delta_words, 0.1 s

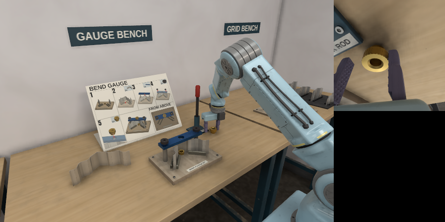R 231 467 878, 0 100 -1, 95 1 32, 54. Camera 492, -1 39 92, 100 3 0

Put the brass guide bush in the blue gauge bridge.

R left 1 close 40
